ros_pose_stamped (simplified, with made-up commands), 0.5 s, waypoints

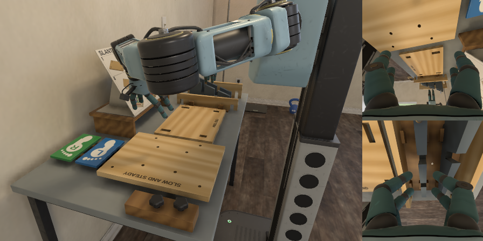R 355 -483 151, -1 1 -100, -3 -100 -1, 36, tips 19 -26 131, 19 26 131, -19 26 131, -19 -26 131. L 425 145 205, -11 -40 -91, 97 -26 0, 112, tips 19 66 131, 19 -66 131, -19 -66 131, -19 66 131. Base. Camera 91 821 499, 29 -86 -42, -95 -32 0
right_pose: {position: {x: 0.3546, y: -0.4828, z: 0.1508}, orientation: {x: -1.000, y: 0.014, z: 0.003, w: 0.005}}
right_gripper: {position: 0.0358}
right_thumb: {thumb_x: 0.0186, thumb_y: -0.0258, thumb_z: 0.1308}
right_index: {index_x: 0.0186, index_y: 0.0263, index_z: 0.1312}
right_middle: {middle_x: -0.0186, middle_y: 0.0261, middle_z: 0.1312}
right_ring: {ring_x: -0.0186, ring_y: -0.0261, ring_z: 0.1312}
left_pose: {position: {x: 0.4246, y: 0.1451, z: 0.2047}, orientation: {x: 0.776, y: 0.594, z: -0.170, w: 0.130}}
left_gripper: {position: 0.1117}
left_thumb: {thumb_x: 0.0186, thumb_y: 0.0661, thumb_z: 0.1310}
left_index: {index_x: 0.0186, index_y: -0.0661, index_z: 0.1310}
left_middle: {middle_x: -0.0186, middle_y: -0.0661, middle_z: 0.1310}
left_ring: {ring_x: -0.0186, ring_y: 0.0661, ring_z: 0.1310}
base: {forward: 0.0000, left: 0.0000, turn_left: 0.000}

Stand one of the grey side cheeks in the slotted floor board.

right_pose: {position: {x: 0.3555, y: -0.4829, z: 0.0954}, orientation: {x: -1.000, y: 0.001, z: 0.000, w: 0.003}}
right_gripper: {position: 0.0356}
right_thumb: {thumb_x: 0.0186, thumb_y: -0.0260, thumb_z: 0.1309}
right_index: {index_x: 0.0186, index_y: 0.0260, index_z: 0.1307}
right_middle: {middle_x: -0.0186, middle_y: 0.0265, middle_z: 0.1307}
right_ring: {ring_x: -0.0186, ring_y: -0.0265, ring_z: 0.1307}
left_pose: {position: {x: 0.4234, y: 0.1452, z: 0.2053}, orientation: {x: 0.776, y: 0.594, z: -0.170, w: 0.130}}
